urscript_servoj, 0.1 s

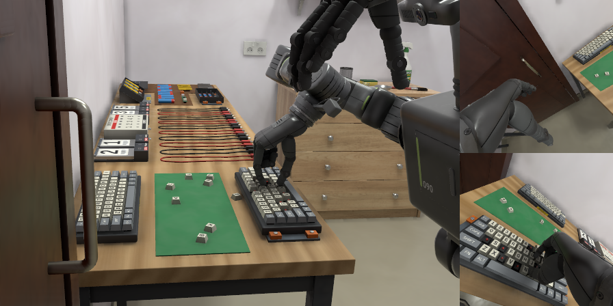R joints 127 43 -91 136 75 -92 96, 427 -120 50, 0 0 -100, 100 -6 0, 11, tips 14 28 124, 15 65 125, 7 44 69, -10 41 62, -22 40 56. L joints 153 55 -83 92 97 -106 39, 462 299 320, 0 0 -100, -100 0 0, 96, tips 15 12 123, 21 -106 124, 4 -106 125, -13 -107 122, -28 -104 102. Torso joints 128. Base. Camera 678 793 387, -17 -94 -29, -99 16 4
servoj([2.2186, 0.7559, -1.5827, 2.3777, 1.3119, -1.6073, 1.6732]) # right
rq_move(226) # right
set_thumb([0.014, 0.028, 0.124]) # right
set_index([0.015, 0.065, 0.125]) # right
set_middle([0.007, 0.044, 0.069]) # right
set_ring([-0.010, 0.041, 0.062]) # right
set_little([-0.022, 0.040, 0.056]) # right
servoj([2.6627, 0.9583, -1.4429, 1.6111, 1.6972, -1.8502, 0.6780]) # left
rq_move(0) # left
set_thumb([0.015, 0.012, 0.123]) # left
set_index([0.021, -0.106, 0.124]) # left
set_middle([0.004, -0.106, 0.125]) # left
set_ring([-0.013, -0.107, 0.122]) # left
set_little([-0.028, -0.104, 0.102]) # left
set_torso([0.128])
set_base([0.000, 0.000, 0.0000])

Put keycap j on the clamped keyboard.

servoj([2.2249, 0.7497, -1.5766, 2.3702, 1.3361, -1.6170, 1.6767]) # right
rq_move(216) # right
set_thumb([0.016, 0.026, 0.124]) # right
set_index([0.015, 0.068, 0.125]) # right
set_middle([0.007, 0.044, 0.071]) # right
set_ring([-0.011, 0.041, 0.064]) # right
set_little([-0.022, 0.040, 0.058]) # right
set_base([0.000, 0.000, -0.0001])
